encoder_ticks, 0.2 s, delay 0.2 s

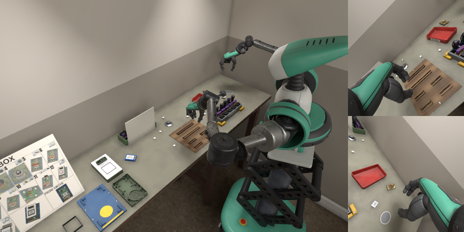R joints -13 83 37 111 85 -70 7, 479 -418 204, 0 0 -100, 98 17 0, 44, tips 15 17 125, 24 76 125, 6 76 126, -10 41 66, -22 39 59. L joints 110 62 -98 129 69 -61 49, 461 116 157, -1 -2 -100, -90 43 0, 25, tips 15 -26 124, 23 -67 125, 6 -67 125, -10 -40 66, -21 -39 60. Torso joints 217. Base. Camera 79 1049 964, 38 -69 -62, -88 -48 0
1901,2988,2473,3305,3011,1251,2126,44,15,17,125,24,76,125,6,76,126,-10,41,66,-22,39,59,3298,2754,935,3514,2832,1357,2601,25,15,-26,124,23,-67,125,6,-67,125,-10,-40,66,-21,-39,60,217,0,0,2048

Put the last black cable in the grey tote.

1901,2991,2471,3304,3012,1252,2126,43,15,17,125,24,76,125,6,75,126,-10,40,66,-21,39,60,3306,2902,922,3469,2949,1414,2326,26,15,-26,124,23,-67,125,6,-67,125,-10,-40,66,-21,-39,60,217,0,0,2048
